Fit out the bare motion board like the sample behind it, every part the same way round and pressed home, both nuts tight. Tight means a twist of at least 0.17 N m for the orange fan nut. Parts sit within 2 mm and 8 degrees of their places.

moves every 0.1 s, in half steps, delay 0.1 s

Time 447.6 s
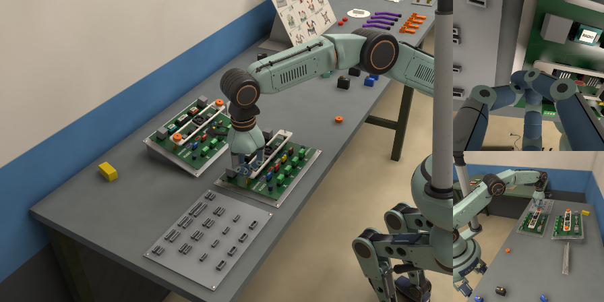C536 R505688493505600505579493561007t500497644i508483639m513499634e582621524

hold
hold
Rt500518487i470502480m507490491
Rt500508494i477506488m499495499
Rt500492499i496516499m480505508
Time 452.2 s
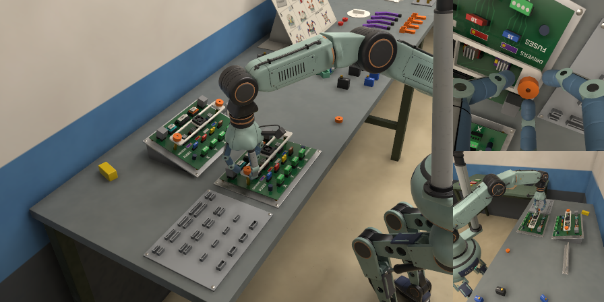C536 R505688496506600506448508415036t500474646i523513647m477513647e582621525

R500500500493386495500
R500500500493384495500
R500500500495386494500
R500500500494386492500
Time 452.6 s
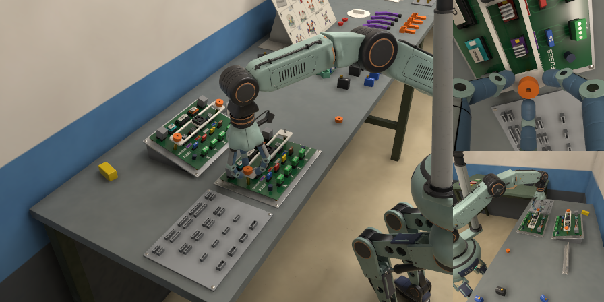C536 R505688496505600506531504405036t500474646i523513647m477513647e582621525

R500500500492386494500
R500500500493384495500
R500498500493386495500
R500500500495392494500
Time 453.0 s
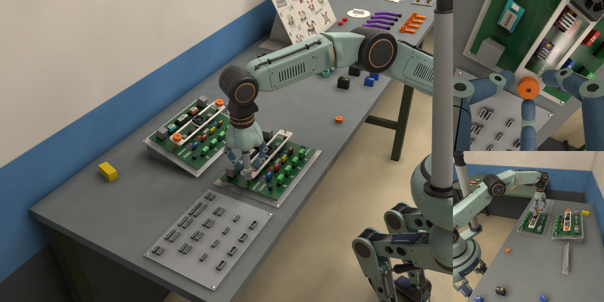C536 R505688496505600506593497462036t500474646i523513647m477513647e582621525

R500500500497432497500
R500500500
hold
hold
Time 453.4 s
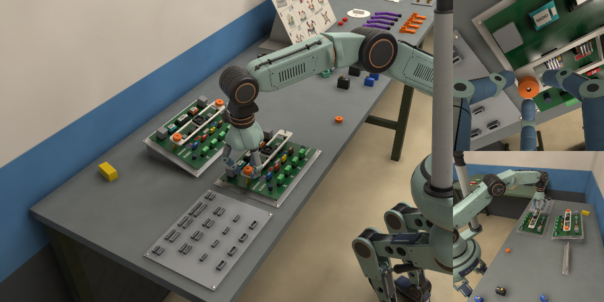C536 R505688496505600506600495502036t500474646i523513647m477513647e582621525

Rt500504501i495497500m505498500
hold
R500500500500502500500t500504500i495497500m504497500
R500500500500506500500t500506500i495497500m504497500
R500500500500510500500t500506500i495497500m504497500
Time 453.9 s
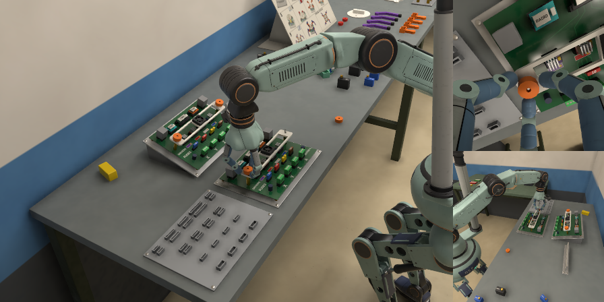C536 R505688496505600506600495501028t500478647i519511647m481511647e582621525

R500500500501522502500t500505500i495497500m505497500
R500500500503558503500t500501499i498499499m501500499
R500502500504594505500t500511495i486492492m513492493
R500502500507610505500t500521489i474487483m523485484
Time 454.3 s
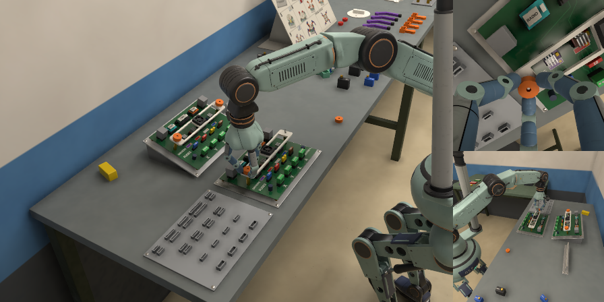C536 R505688496505600506598496479022t500481647i517508648m484510647e582621525

R500500500507612505500t500527484i466485475m530478476
R500500500507614505500i465488476m527477477
R503498500507614505500i464492476m522474479
R500498497508616506500i465497478m520470478
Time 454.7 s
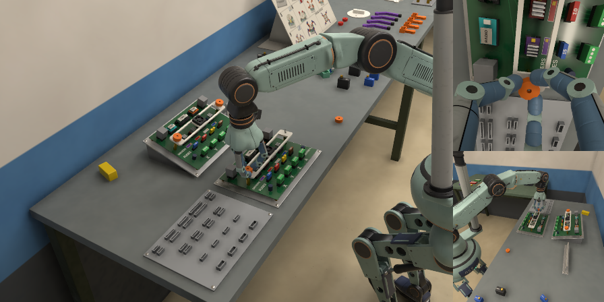C536 R505689497506600506549502413017t500484646i516499645m492516645e582622525

R500496497506616508500i466501480m516466479
R496496495506614508500t501524485i469506483m513463479
R495494497505614506500t500523486i473499482m516473482
R490492498506614508500i477501485
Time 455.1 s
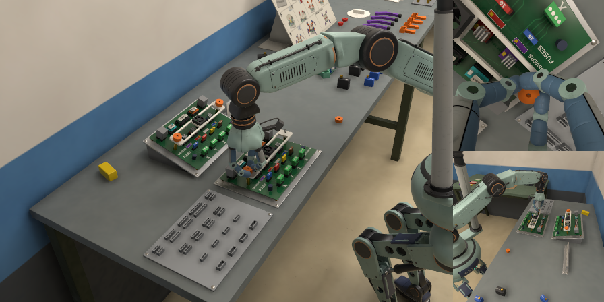C536 R506689497506600507466508406013t500486645i508491640m501518641e582621525

R490490498506616508500m509474487
R493490498505614509500t500524486i476502485m507474488
R492492499505616509500t500523487m500482496
R489492499505616509500
